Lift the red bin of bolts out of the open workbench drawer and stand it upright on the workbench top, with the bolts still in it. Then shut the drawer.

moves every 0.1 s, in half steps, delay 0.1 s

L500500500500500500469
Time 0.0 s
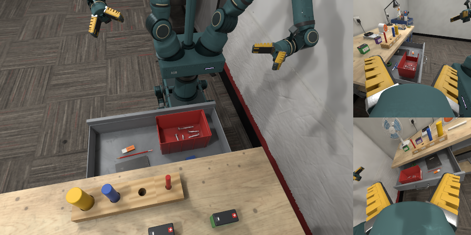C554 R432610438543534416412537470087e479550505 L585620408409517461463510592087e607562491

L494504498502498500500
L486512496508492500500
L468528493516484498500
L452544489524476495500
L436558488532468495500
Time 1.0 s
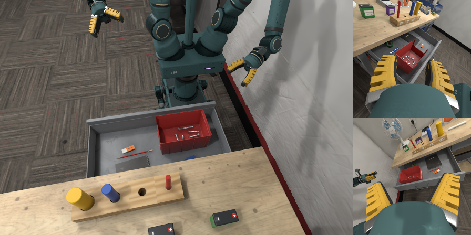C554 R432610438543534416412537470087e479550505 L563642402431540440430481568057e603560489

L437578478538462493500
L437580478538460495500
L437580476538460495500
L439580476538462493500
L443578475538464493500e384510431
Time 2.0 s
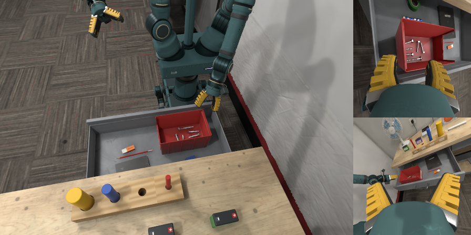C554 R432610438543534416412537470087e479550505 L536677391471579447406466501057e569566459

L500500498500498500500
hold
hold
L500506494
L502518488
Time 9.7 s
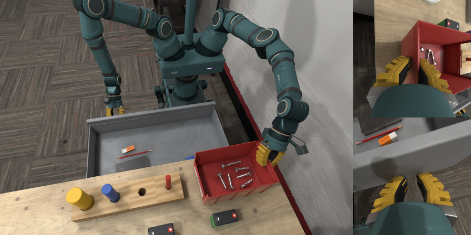C554 R426709395504573431400500493022e419591447 L579657317474579445406466496003e594618428

R507500468492500500500 L500500500500500504540
R509500454490500500500 L502502500500500502540
R512500442490500498500 L502502500500500500535
R512502434488500498500
R514502426484500498500 L498494504
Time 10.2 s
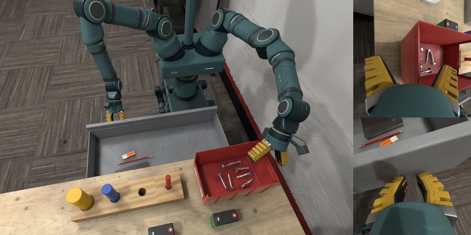C554 R428709385505568426400500493022e419594443 L579657317473579445406465496086e595619428

R516502418484500498500 L498484508
R518502412482502498500e507536466 L496466518
R520502407482502500500e509538464 L495450528
R518502410482500500500 L493438536
R518502410482500500500 L493432542
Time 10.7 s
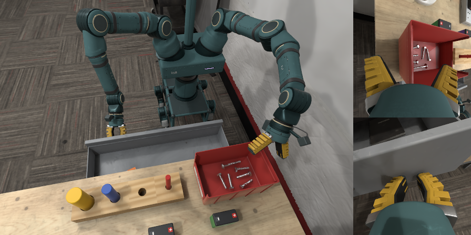C554 R432710364505556417400500494022e421603434 L578649321473579444406465496087e598612432

R518502408480500499500 L493438552
R520502405480500499500 L494448562
R520502407482500498500 L496464572
R518502408482502500500 L496474578
R518502408482502500500 L498482576
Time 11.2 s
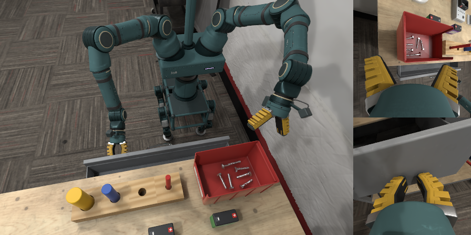C554 R437711340506541409400500493022e425615425 L576635337473579444406465495087e607594444

R518504410482500498500 L496488564
R518504412482500498500e519566471 L497490548
R516504416482500498500 L499494530
R514504426484500500500 L500498512
R512502434486502500500 L500500502
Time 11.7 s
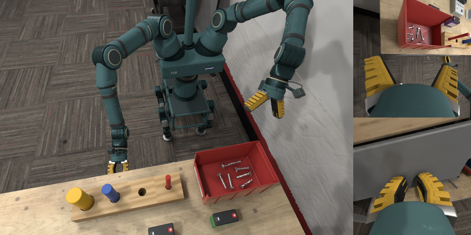C554 R441711318507526404400500493022e431630417 L575632350473579444406465496087e612583457

R513502444490502500500
R511502452492500500500
R507502464492500500500
R505502474
R502500482496500500500
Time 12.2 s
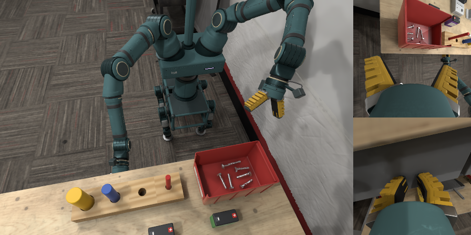C554 R444712305506517402400500493022e437642413 L575633350473579445406465496087e612583458

R502500486496500500500
hold
hold
hold
hold
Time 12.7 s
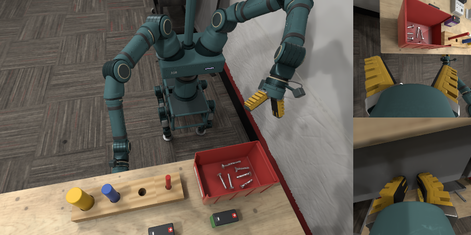C554 R444712305507515401400500493022e438645413 L575632350473579445406465496087e612583458

hold
hold
L500502496
hold
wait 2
R500498502504502500540
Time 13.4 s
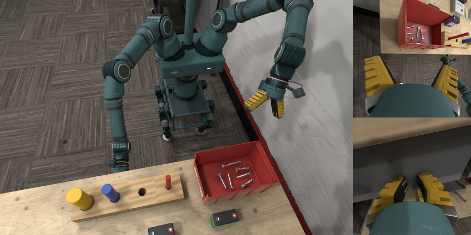C554 R444712305507515401400500492022e438645413 L575632350473579445406465496087e612584457

R497496520508502502540
R489492552514502502540
R482486584518502504540
R479486597520502503540
R480488595520500503539
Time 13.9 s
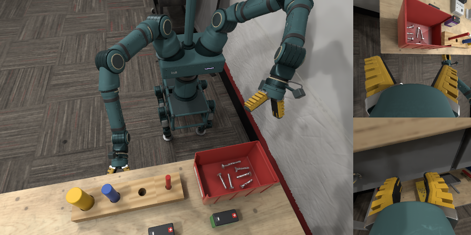C554 R442710316506525403400499493060e433634415 L575632350473579445406465496087e612584457

R486492574516500504500
R489494548510500502500 L500500500
R497498522
hold
R498500502
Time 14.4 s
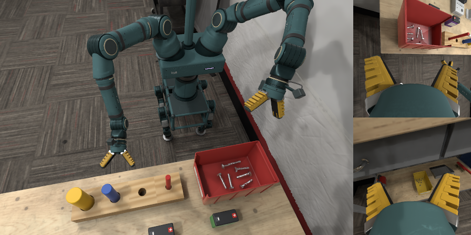C554 R439708330505534406400498494087e429620421 L575633350473579445406465496087e612584457

hold
hold
hold
hold
hold
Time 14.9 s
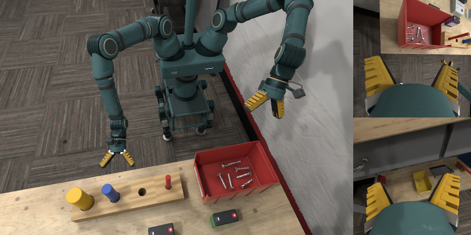C554 R439708330505534406400498494087e428620421 L575633350473579445406465496087e612584457

hold
hold
hold
hold
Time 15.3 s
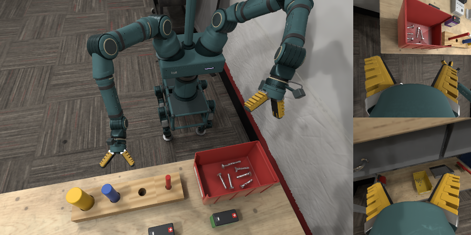C554 R439708330505534406400498494087e428620421 L575633350473579445406465496087e612584457

hold
hold
hold
hold
hold
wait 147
done
